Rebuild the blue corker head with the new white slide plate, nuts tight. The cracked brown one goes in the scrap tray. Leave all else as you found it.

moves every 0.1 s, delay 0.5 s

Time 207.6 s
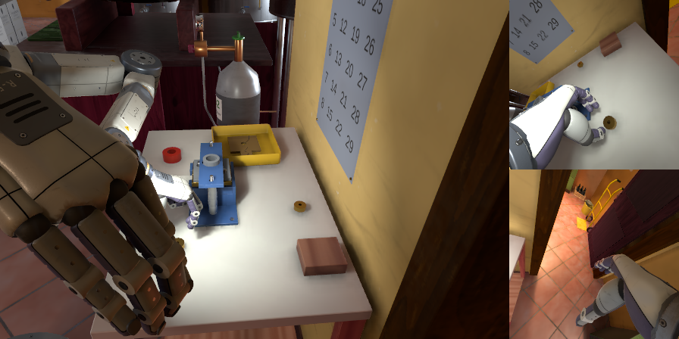C535 R475551293500600500592500461096t515488623i521606624m504606625r487607622l472604602e399548257 L463636391500600500408500462040t515481624i523426626m506425625r490460566l479461559e434580464

hold
hold
hold
L500506500
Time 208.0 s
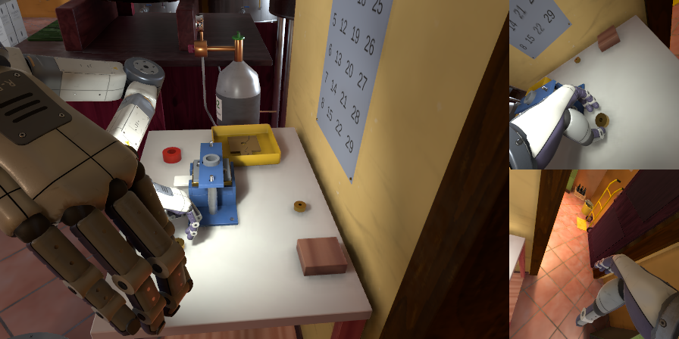C535 R475551293500600500592500461096t515488623i521606624m504606625r487607622l472604602e399548257 L463641390500600500409500459040t515481624i523426626m506425625r490460566l479461559e434582462

L500511500
L499514500
L500512499t500494500i500506500m500506500
Li500511500m500511500
Lt500494500i500506500
L500500500t500495500i500506500m500505500
Lt500499500i500502500m501500500
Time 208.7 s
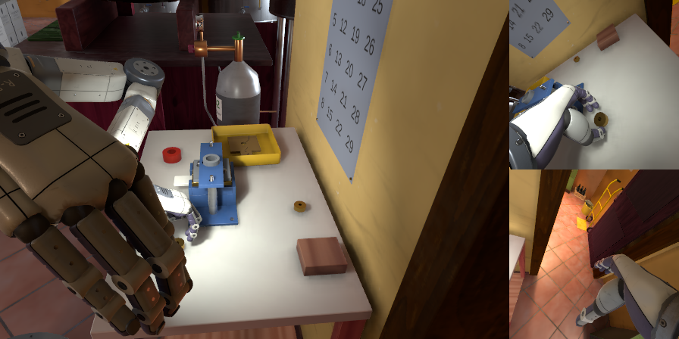C535 R475551293500600500592500461096t515488623i521606624m504606625r487607622l472604602e399548257 L463643390500600500409500460040t515481624i523426626m506425625r490460566l479461559e434583462

Lt501485496i499508498m500506497r500500499l500500499
Lt503471490i498514495m500513494r500500497l500500497
Ll501500497
Lt502476492m499513495r500500497
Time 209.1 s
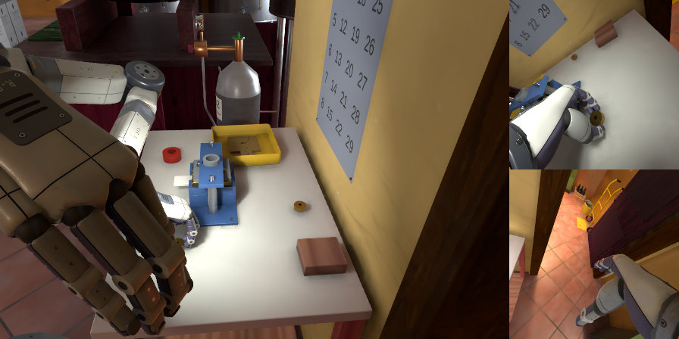C535 R475551293500600500592500461096t515488623i521606624m504606625r487607622l472604602e399548257 L463646389500600500409500460027t515476625i524434626m506434625r490460566l479461559e434584461

Lr500500497l501499498
Lt502478493i498512496m499512496l501499498
Lt502479494i499511497m500511497r500500497l500500498
L500495500500499500500t501481494i499510497m500510496r500500497l500500498
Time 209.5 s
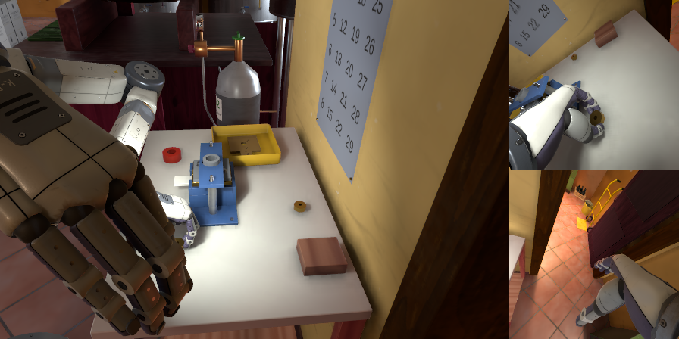C535 R475551293500600500592500461096t515488623i521606624m504606625r487607622l472604602e399548257 L463646389500600500409500460023t515473624i524436626m506435625r490460565l479461558e434585461

L500487501500498500500t501482495i499509498m500509497l500500498
L501475505500492500500t501484496i498508498m500508497r500499497l500499498e504490500
L503463511500483500500t501486496l500499498e505488499
L504458515500478500500e505488498
